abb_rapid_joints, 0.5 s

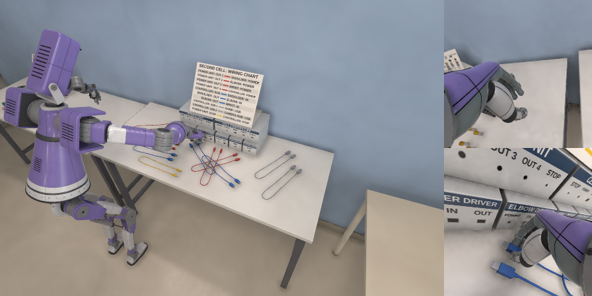R joints 82 61 -92 86 32 -47 93, 548 -395 15, 8 8 -99, 81 -59 2, 10, tips 15 36 124, 23 60 125, 6 60 125, -10 41 59. L joints 75 71 -58 126 41 -89 91, 469 310 196, 7 -7 -99, -78 -62 -2, 25, tips 15 -27 124, 24 -67 125, 7 -67 125, -10 -41 66. Torso joints 467. Base. Camera -433 -1103 1113, 64 34 -69, 45 -89 -3
T_ROB_R: MoveAbsJ [82.4,61.4,-91.9,85.7,32.4,-47.2,92.8], vmax, fine, tool0;
T_ROB_R: g_MoveTo 9.7;
T_ROB_R: Set_thumb [15.1,35.7,123.7];
T_ROB_R: Set_index [23.5,60.3,125.0];
T_ROB_R: Set_middle [5.9,60.4,125.0];
T_ROB_R: Set_ring [-10.1,40.6,59.3];
T_ROB_L: MoveAbsJ [75.0,70.6,-58.1,126.2,41.0,-89.0,91.2], vmax, fine, tool0;
T_ROB_L: g_MoveTo 24.8;
T_ROB_L: Set_thumb [15.1,-27.1,124.3];
T_ROB_L: Set_index [23.8,-66.9,125.3];
T_ROB_L: Set_middle [6.5,-67.1,125.2];
T_ROB_L: Set_ring [-10.1,-40.6,65.9];
Set_torso [466.8];
Set_base [0.0,0.0,0.0];

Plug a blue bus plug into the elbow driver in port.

T_ROB_R: MoveAbsJ [83.3,62.5,-90.4,89.0,33.0,-53.6,96.2], vmax, fine, tool0;
T_ROB_R: g_MoveTo 0.0;
T_ROB_R: Set_thumb [16.9,55.3,116.4];
T_ROB_R: Set_index [21.9,50.5,121.3];
T_ROB_R: Set_middle [5.5,50.8,121.0];
T_ROB_R: Set_ring [-10.1,42.1,56.4];
T_ROB_L: g_MoveTo 25.2;
T_ROB_L: Set_thumb [15.2,-26.6,124.3];
T_ROB_L: Set_index [23.8,-67.3,125.4];
T_ROB_L: Set_middle [6.8,-66.6,125.4];
T_ROB_L: Set_ring [-10.1,-40.6,65.8];
Set_base [0.0,-0.1,0.0];
